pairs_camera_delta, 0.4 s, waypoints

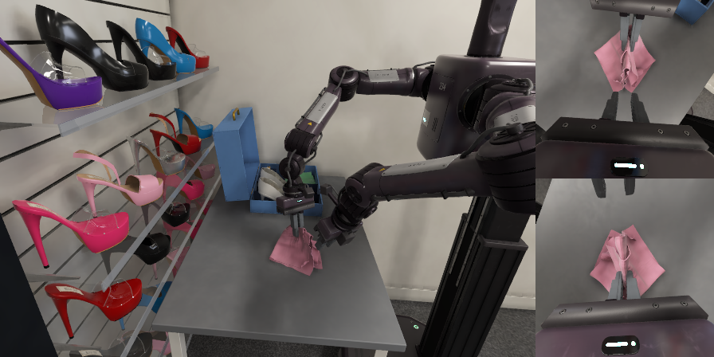R 95 168 957, 10 97 20, -88 18 -45, 6. L 155 180 844, -25 62 74, 88 -19 45, 22. Base. Camera 629, 2 -91 -42

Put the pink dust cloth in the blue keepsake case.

R: position x=+32 y=-96 z=-10 rotation rx=+11.9 ry=+0.6 rz=+7.0 grip=+1 | L: position x=+0 y=+0 z=-1 | base forward=+0 left=+0 turn_left=+0.0
